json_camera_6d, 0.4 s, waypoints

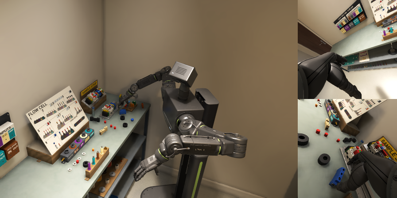R -217 71 2112, -8 86 50, -94 9 -32, 39, tips 13 4 104, 12 75 105, 6 37 62, -8 34 56, -18 33 50. L -9 337 1112, -8 86 50, 97 -4 22, 81, tips 13 10 103, 18 -89 104, 3 -90 105, -11 -90 102, -24 -88 86. Base. Camera 1193, 8 -87 -49
{"right": {"position": [-0.217, 0.071, 2.112], "rotation": [0.320, 0.495, -0.808, -0.944, 0.092, -0.318], "gripper": 0.039, "thumb": [0.013, 0.004, 0.104], "index": [0.012, 0.075, 0.105], "middle": [0.006, 0.037, 0.062], "ring": [-0.008, 0.034, 0.056], "little": [-0.018, 0.033, 0.050]}, "left": {"position": [-0.009, 0.337, 1.112], "rotation": [-0.210, -0.501, 0.840, 0.974, -0.036, 0.222], "gripper": 0.081, "thumb": [0.013, 0.010, 0.103], "index": [0.018, -0.089, 0.104], "middle": [0.003, -0.090, 0.105], "ring": [-0.011, -0.090, 0.102], "little": [-0.024, -0.088, 0.086]}, "base": [0.000, 0.000, 0.000]}

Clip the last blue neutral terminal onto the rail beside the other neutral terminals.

{"right": {"position": [-0.220, 0.091, 2.124], "rotation": [0.312, 0.495, -0.811, -0.947, 0.095, -0.306], "gripper": 0.031, "thumb": [0.013, 0.009, 0.104], "index": [0.012, 0.067, 0.105], "middle": [0.006, 0.037, 0.062], "ring": [-0.008, 0.034, 0.055], "little": [-0.018, 0.033, 0.049]}, "left": {"position": [-0.009, 0.337, 1.112], "rotation": [-0.210, -0.501, 0.840, 0.974, -0.036, 0.222], "gripper": 0.081, "thumb": [0.013, 0.010, 0.103], "index": [0.018, -0.089, 0.104], "middle": [0.003, -0.090, 0.105], "ring": [-0.011, -0.090, 0.102], "little": [-0.024, -0.088, 0.086]}, "base": [0.000, 0.000, 0.000]}
